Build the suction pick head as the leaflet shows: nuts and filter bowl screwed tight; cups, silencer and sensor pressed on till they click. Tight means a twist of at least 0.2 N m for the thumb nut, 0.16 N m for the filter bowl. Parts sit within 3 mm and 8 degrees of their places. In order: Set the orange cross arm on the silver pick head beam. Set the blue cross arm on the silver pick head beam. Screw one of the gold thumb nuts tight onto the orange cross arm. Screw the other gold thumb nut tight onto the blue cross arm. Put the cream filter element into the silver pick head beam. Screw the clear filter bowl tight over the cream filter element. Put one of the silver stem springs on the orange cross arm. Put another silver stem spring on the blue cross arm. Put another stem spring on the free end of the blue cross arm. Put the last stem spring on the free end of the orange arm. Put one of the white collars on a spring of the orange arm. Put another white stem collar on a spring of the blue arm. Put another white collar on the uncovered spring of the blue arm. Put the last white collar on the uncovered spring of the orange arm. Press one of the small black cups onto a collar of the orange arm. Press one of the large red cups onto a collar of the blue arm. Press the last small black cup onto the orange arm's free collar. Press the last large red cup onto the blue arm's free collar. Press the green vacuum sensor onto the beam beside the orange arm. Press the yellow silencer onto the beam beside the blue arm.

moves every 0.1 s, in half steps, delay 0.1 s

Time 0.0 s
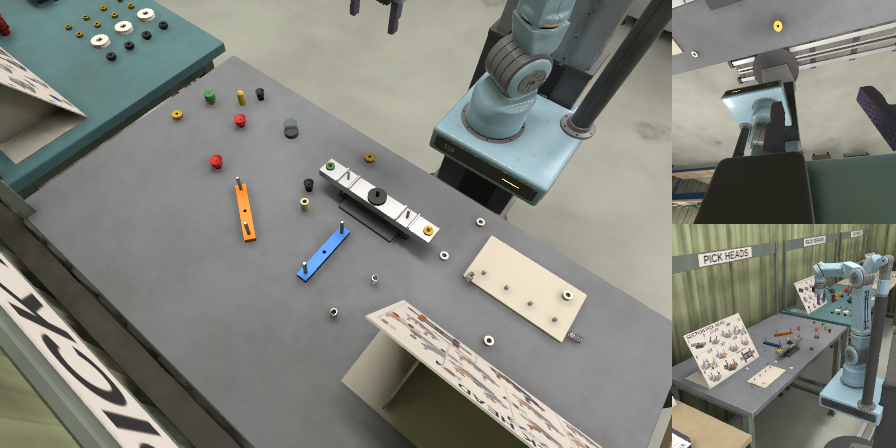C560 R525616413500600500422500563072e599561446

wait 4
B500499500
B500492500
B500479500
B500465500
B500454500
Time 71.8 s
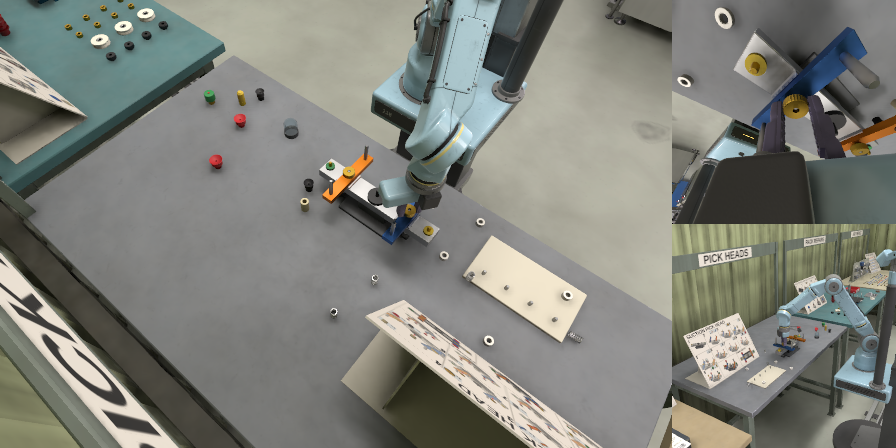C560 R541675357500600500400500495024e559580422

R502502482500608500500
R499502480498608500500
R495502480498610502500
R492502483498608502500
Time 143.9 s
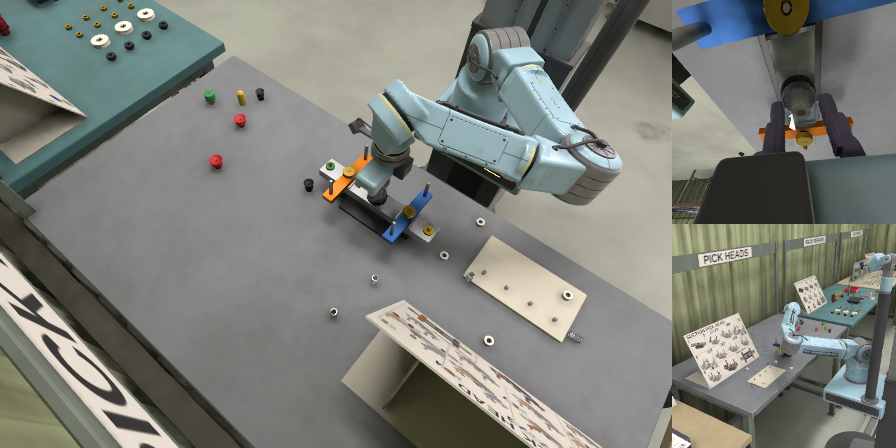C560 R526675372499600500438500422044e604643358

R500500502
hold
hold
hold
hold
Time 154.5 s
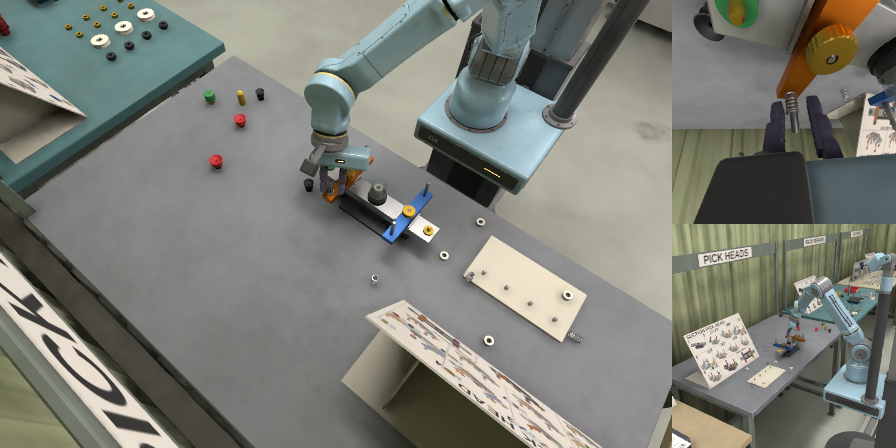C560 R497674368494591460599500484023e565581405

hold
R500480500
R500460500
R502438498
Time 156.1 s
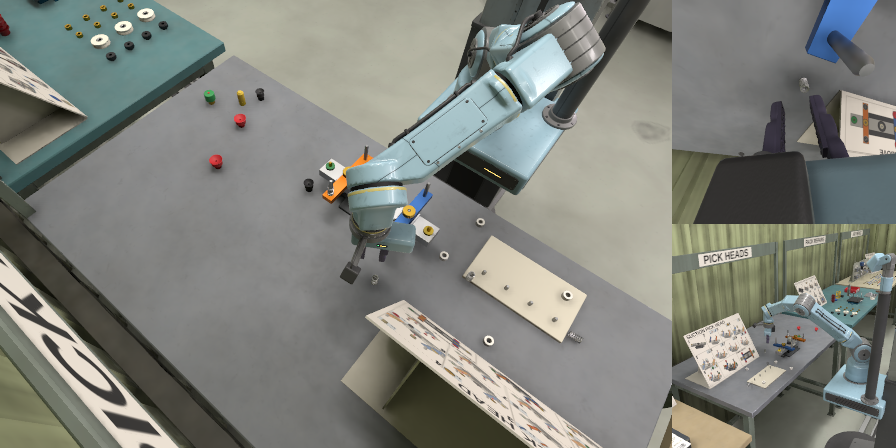C560 R517681331499600497599500484026e580603377

R511540478506500499500
R505518491
R501504496
R500500500
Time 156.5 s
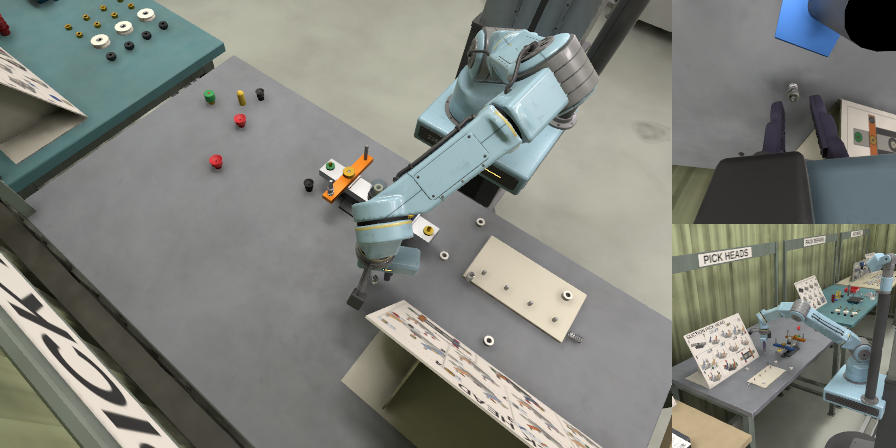C560 R519686328500600500599500484026e580607373

hold
hold
hold
R502514500
R502528498
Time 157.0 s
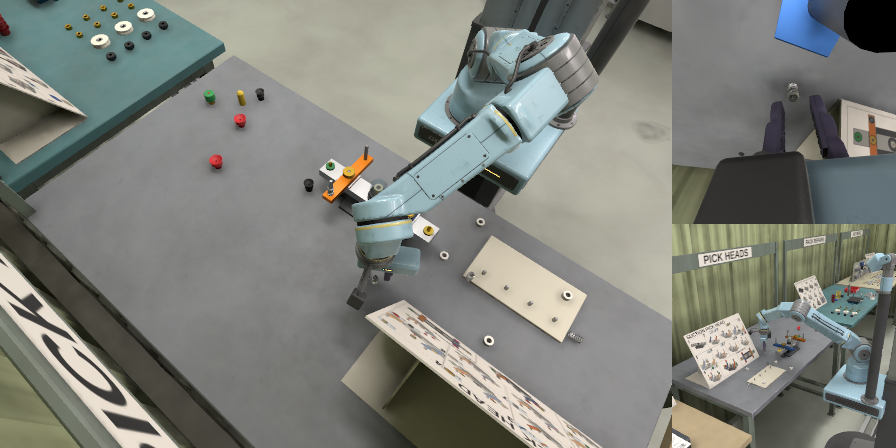C560 R519688328500600499599500484026e580608373

R504530497
R504520499
R504510499
hold
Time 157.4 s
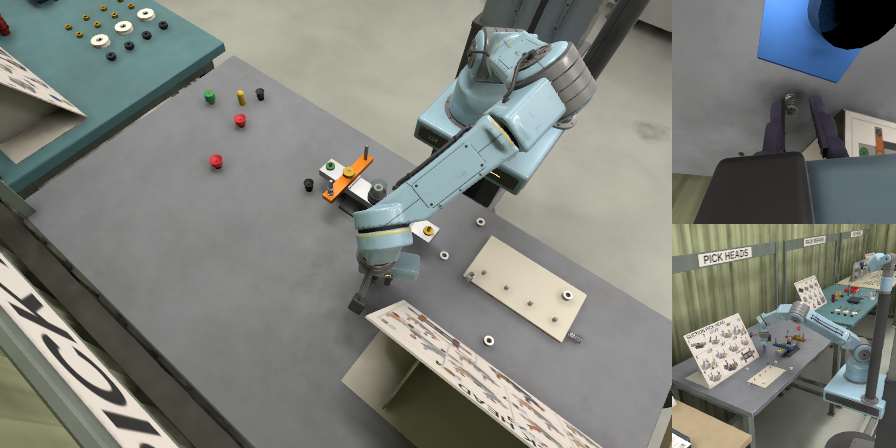C560 R520692328500600500599500484026e580610372

hold
R500500500502500500474
hold
R500500500500500500500
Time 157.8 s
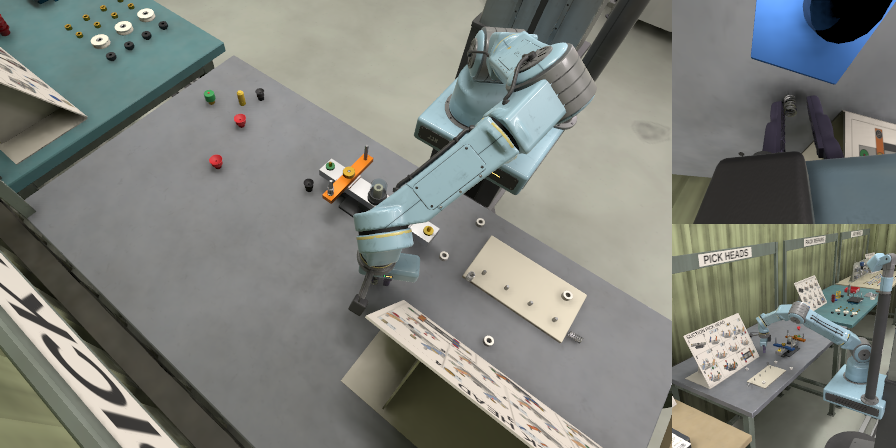C560 R520692328500600500599500484012e580610372

hold
R500500500
hold
hold
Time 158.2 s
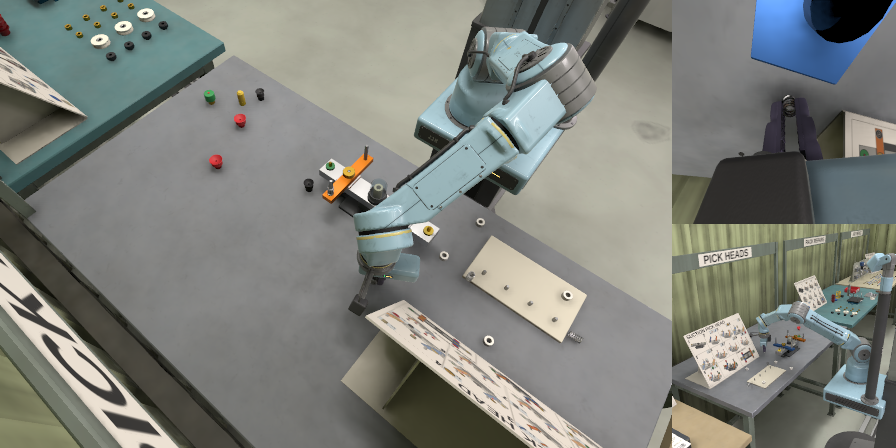C560 R520692328500600500599500484011e580610372

hold
R500478500
R500450500
R500420500
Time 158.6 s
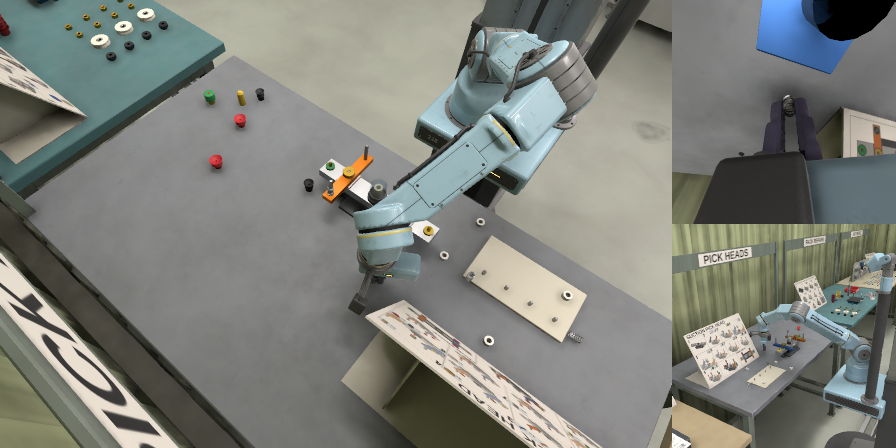C560 R520687328500600500599500484011e581608373

R500402500
R500392500
R500392502500498500500
R506410511500490500500
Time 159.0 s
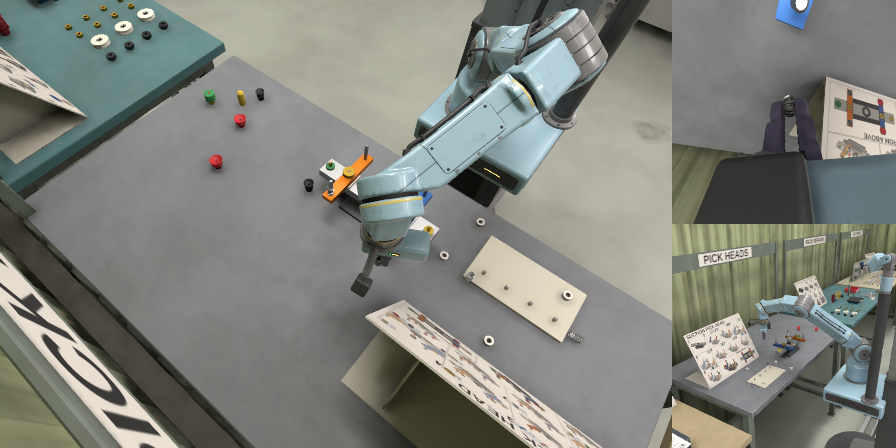C560 R520665328500600500599500485011e581599379

R512432527500478500500
R525474551502454498500
R533510570502436498500
R533524564500442500500
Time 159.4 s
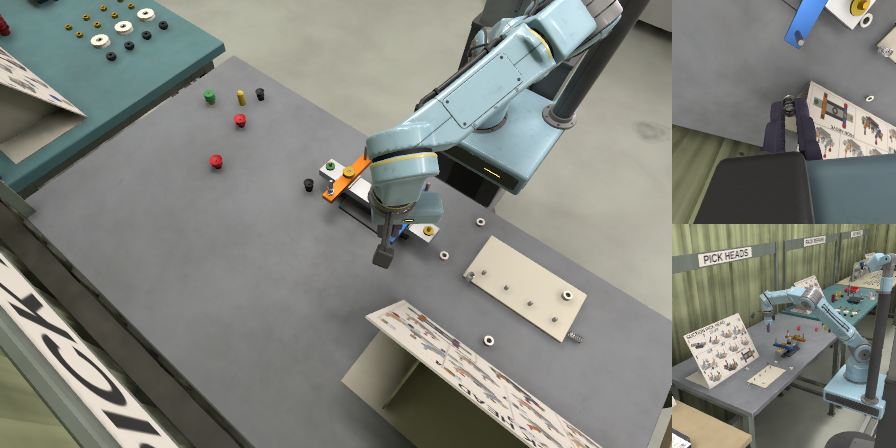C560 R524658339500600500598500517011e584587390

R522520545500460500500
R511512523502478500500
R503502508502492500500
hold
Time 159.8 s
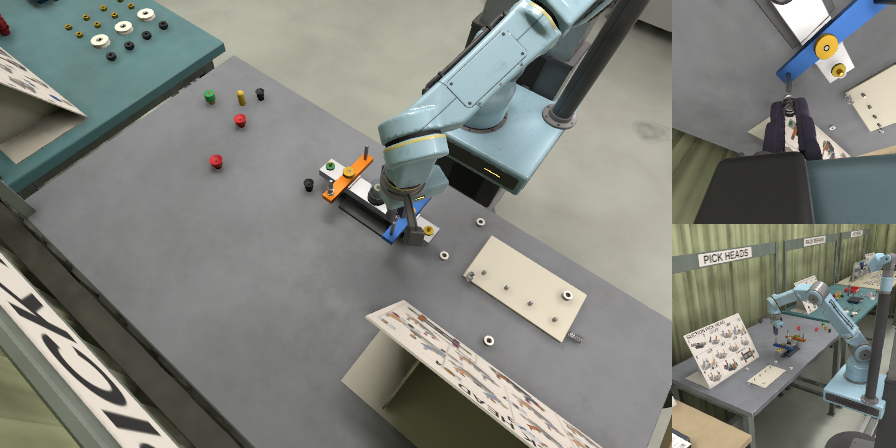C560 R528661345500600500593500536011e586583395

hold
hold
hold
R500510500
R500518500
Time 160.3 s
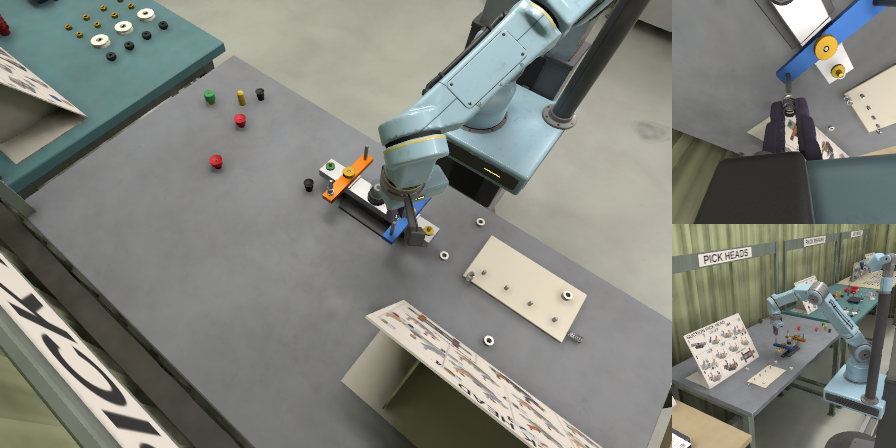C560 R527661345500600500593500536011e586583394

R500520500
R500518500
R500522500
R502528500
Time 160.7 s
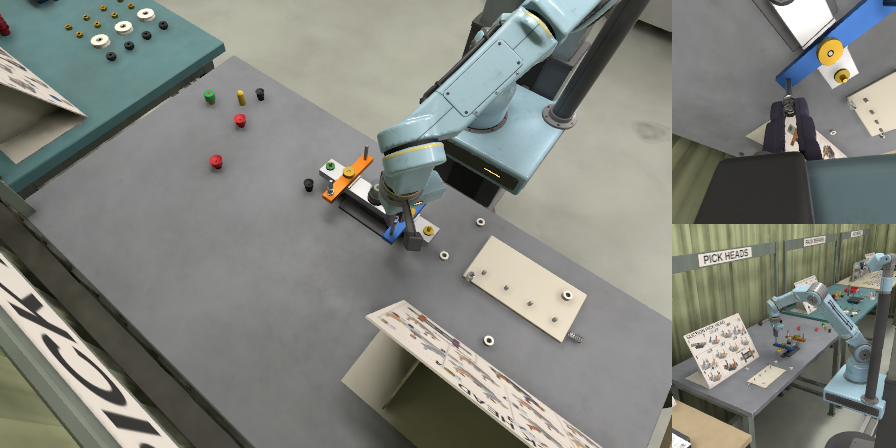C560 R527666345500600500593500536011e585585393

R500534500
R500538502
R500534502
R500524500
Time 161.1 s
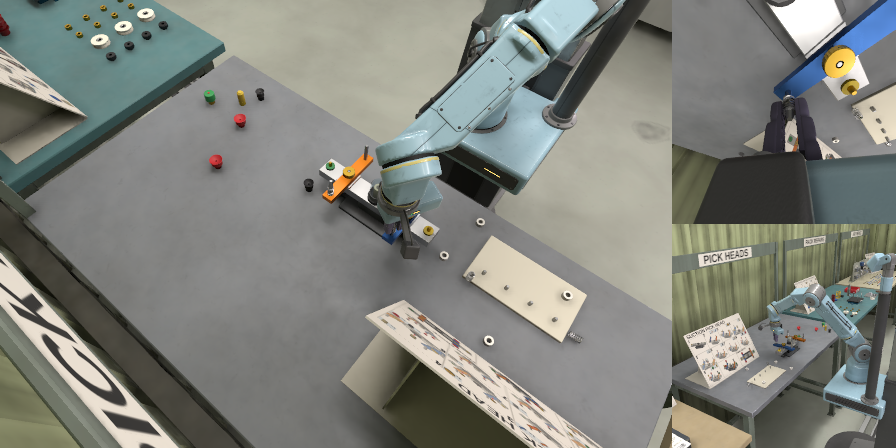C560 R528673345500600500593500536011e585587390

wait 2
R500502500
hold
R500502500500500500512
R498502500
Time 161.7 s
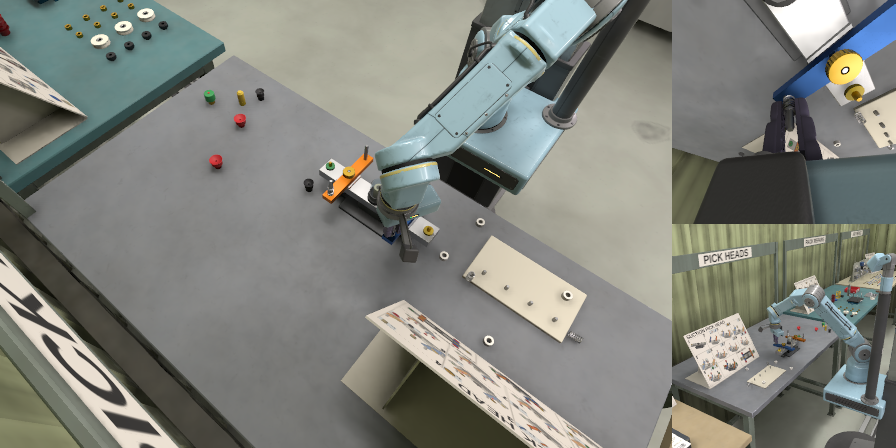C560 R528675345500600500593500536011e585588390

R496502499
hold
hold
hold
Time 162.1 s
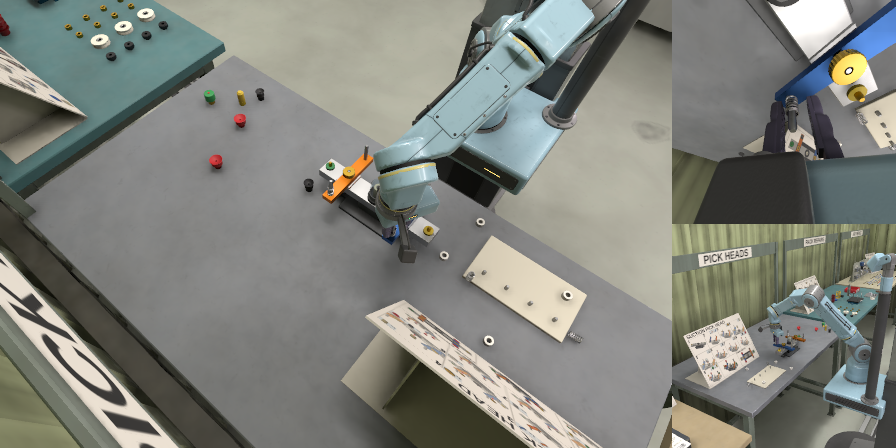C560 R527675345500600500593500536023e584588389

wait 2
R500476500
R500452500
R504432499
R511430494500494500500
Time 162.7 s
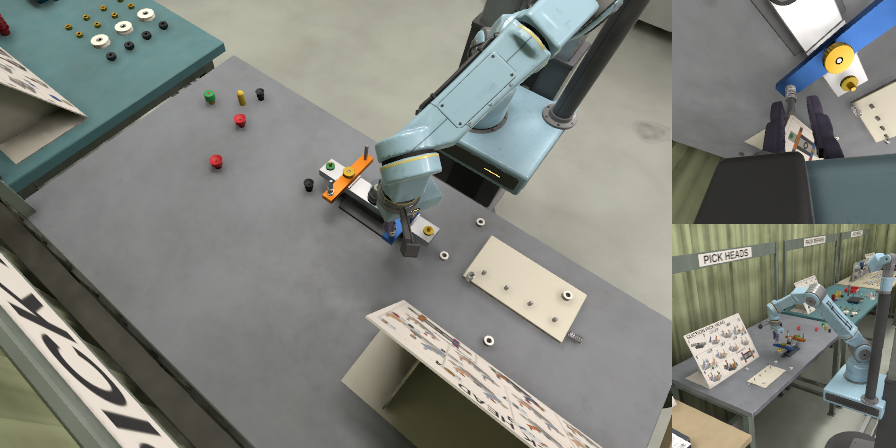C560 R527666345500600500593500536023e585585393

R534464483500482500500
R557506472500470500500
R574540464502464500500
R580552465500460500500
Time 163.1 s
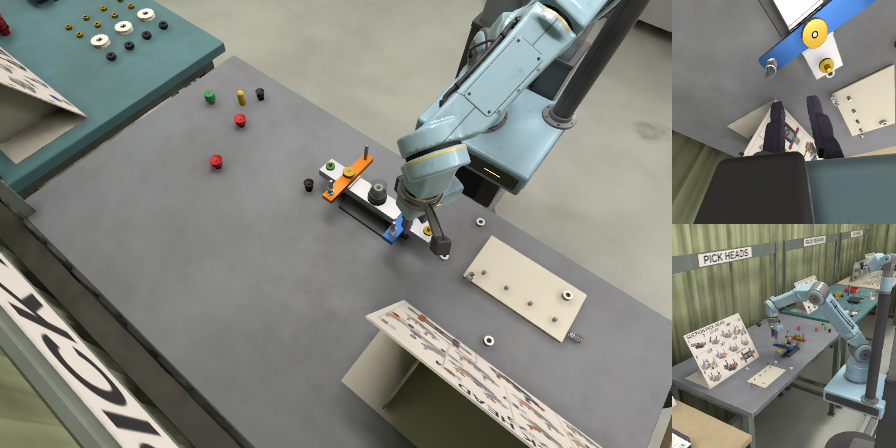C560 R538665340500600500584500554023e590583394

R584558463500458500500
R584558465500458500500
R584560463500458500500
R578556465500460498500
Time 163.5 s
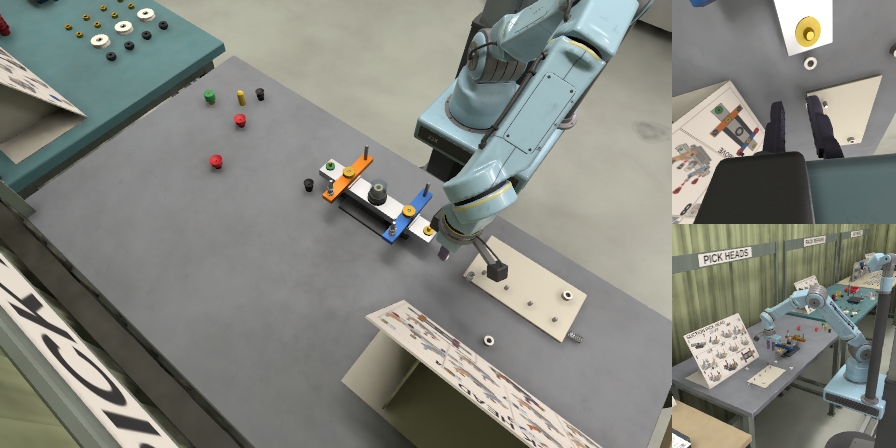C560 R557677332500600500563500577023e596586390

R563544474500468498500
R542528482500478500500
R523514491
hold
